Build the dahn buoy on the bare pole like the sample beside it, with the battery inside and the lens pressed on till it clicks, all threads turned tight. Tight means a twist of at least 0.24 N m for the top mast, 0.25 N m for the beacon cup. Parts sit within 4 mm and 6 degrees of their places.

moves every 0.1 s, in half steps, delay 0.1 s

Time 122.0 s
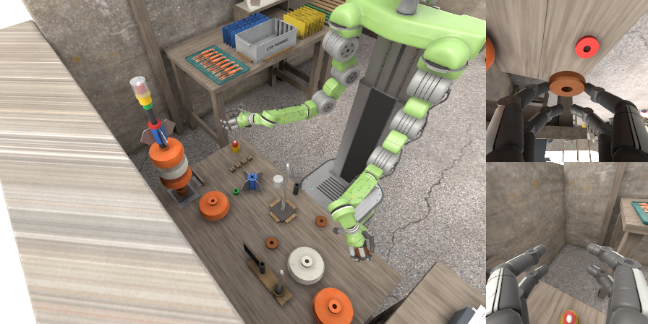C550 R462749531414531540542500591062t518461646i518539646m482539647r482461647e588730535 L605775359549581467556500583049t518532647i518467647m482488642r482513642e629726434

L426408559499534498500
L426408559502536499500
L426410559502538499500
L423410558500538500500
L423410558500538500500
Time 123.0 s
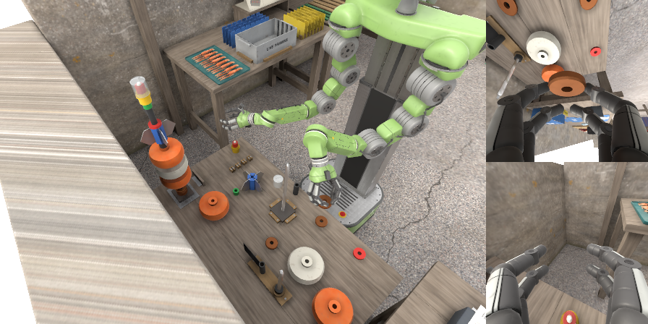C550 R462749531413531540542500591062t518461646i518539646m482539647r482461647e588730535 L561725391515581443597499525049t518532647i518467647m482488642r482513642e614711448

L425418562500536500500
L422422565500534500500
L422430571500532500500
L424444577501532502500
L440474575501528502500
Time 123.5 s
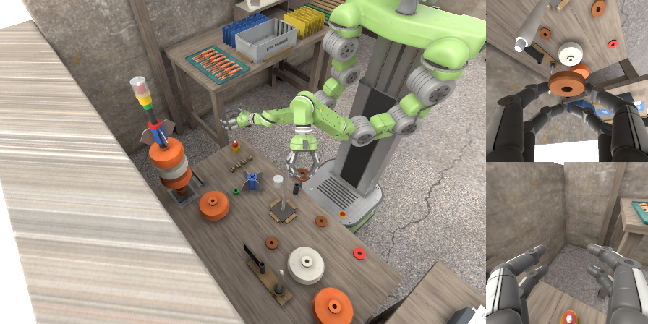C550 R462749531414531540542500591062t518461646i518539646m482539647r482461647e588730535 L540706407499580440600499496049t518532647i518467647m482488642r482513642e604700453

L462502565501520502500
L484508538501510502500
hold
hold
hold
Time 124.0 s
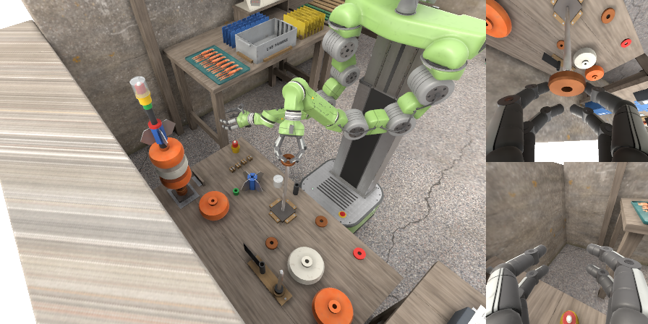C550 R462749531413531540542501591062t518461646i518539646m482539647r482461647e588730535 L530704420489580441598499481049t518532647i518467647m482488642r482513642e600699459

hold
L503498501
hold
L504496500
hold
hold
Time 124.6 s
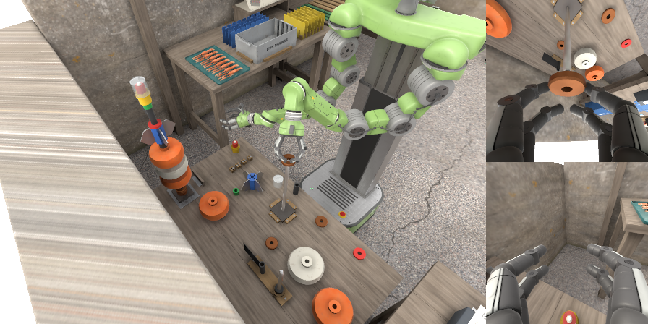C550 R462749531413531540542501591062t518461646i518539646m482539647r482461647e588730535 L530704420489580442598500481049t518532647i518467647m482488642r482513642e600699459

hold
L504506499
L504516499
L504522499
L502522499e510508498
L503526501
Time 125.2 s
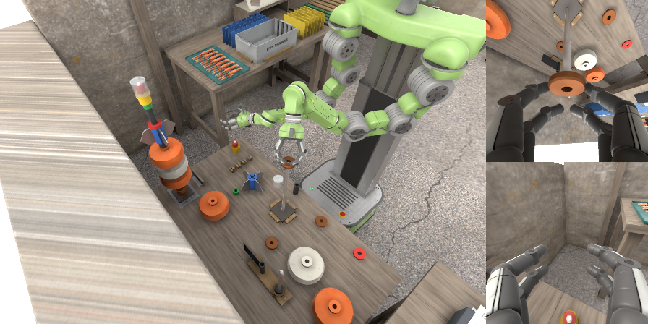C550 R462749531414531540542500591062t518461646i518539646m482539647r482461647e588730535 L531708420489580442598500481049t518532647i518467647m482488642r482513642e601701459

L504534500
L504552500
L502566499
L503588501502502499500
L504602500
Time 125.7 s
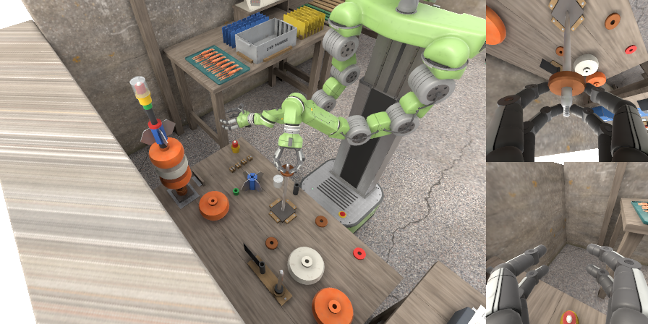C550 R462749531413531540542500591062t518461646i518539646m482539647r482461647e588729535 L530723420489581442598499481049t518532647i518467647m482488642r482513642e605707459

L504610500
L503610501
L504610500
L504608500
L502608499
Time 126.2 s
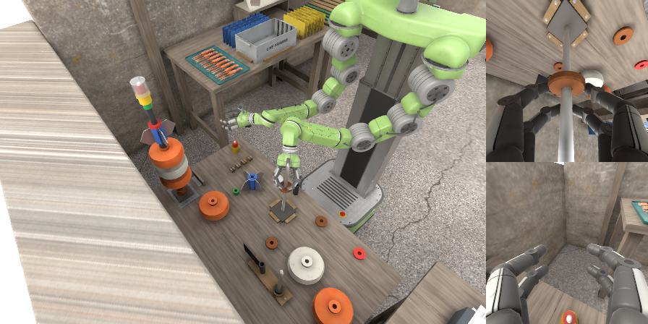C550 R462749531414531540542501591062t518461646i518539646m482539647r482461647e588729535 L531756420489581442598499481049t518532647i518467647m482488642r482513642e613719459

L503610501e511528500
L503610501e506526500
L503608501
L503604501
L503598501
